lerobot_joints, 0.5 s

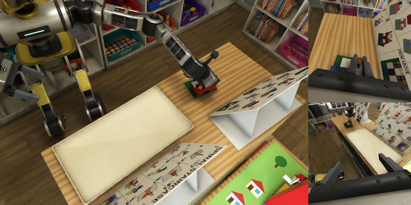R joints 55 33 -24 134 -98 88 -1, 362 -43 238, 31 76 -57, 95 -25 19, 110. L joints 75 59 -70 59 -146 89 86, 504 650 87, 1 73 -69, 100 -2 0, 14. Torso joints 268. Camera 973 78 902, -48 27 -83, 44 90 4
{"right_j1.pos": 55.4, "right_j2.pos": 33.2, "right_j3.pos": -24.4, "right_j4.pos": 133.8, "right_j5.pos": -97.9, "right_j6.pos": 87.7, "right_j7.pos": -1.1, "right_grip.pos": 100, "left_j1.pos": 75.0, "left_j2.pos": 59.4, "left_j3.pos": -70.1, "left_j4.pos": 58.8, "left_j5.pos": -146.4, "left_j6.pos": 88.9, "left_j7.pos": 86.1, "left_grip.pos": 13, "t1.pos": 268.0}

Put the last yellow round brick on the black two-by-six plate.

{"right_j1.pos": 55.4, "right_j2.pos": 33.2, "right_j3.pos": -24.5, "right_j4.pos": 133.7, "right_j5.pos": -97.9, "right_j6.pos": 87.7, "right_j7.pos": -1.1, "right_grip.pos": 100, "left_j1.pos": 74.5, "left_j2.pos": 59.1, "left_j3.pos": -70.2, "left_j4.pos": 58.4, "left_j5.pos": -146.4, "left_j6.pos": 88.4, "left_j7.pos": 86.5, "left_grip.pos": 0, "t1.pos": 268.0}
